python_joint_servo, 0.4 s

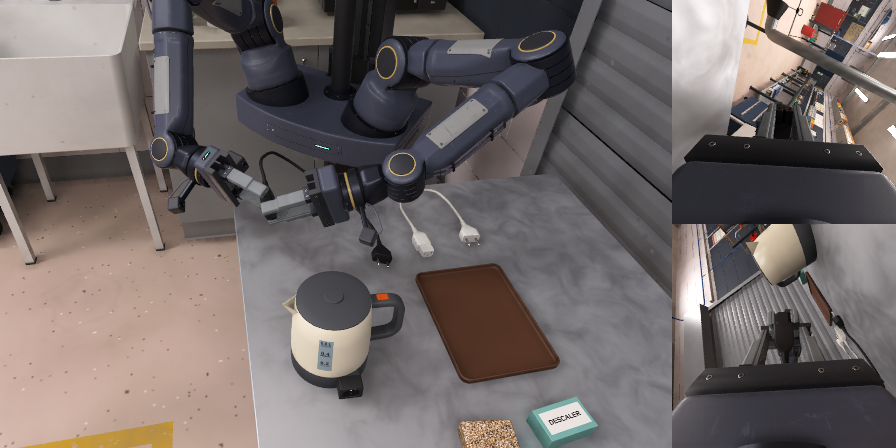R joints -16 64 -7 84 101 67 147, 554 150 128, 14 99 0, -42 6 -90, 44. L joints 58 53 56 100 29 26 -3, 572 175 121, 54 -79 -30, 43 -5 90, 22. Torso joints 504. Camera 1094 533 648, -69 -32 -66, -46 89 5
right.servo_j([-0.283, 1.119, -0.118, 1.466, 1.755, 1.168, 2.568])
right.gripper.move(0.044)
left.servo_j([1.018, 0.917, 0.979, 1.752, 0.507, 0.456, -0.046])
left.gripper.move(0.022)
torso.move(0.504)

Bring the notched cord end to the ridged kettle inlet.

right.servo_j([-0.284, 1.119, -0.119, 1.464, 1.754, 1.166, 2.572])
right.gripper.move(0.006)
left.gripper.move(0.000)
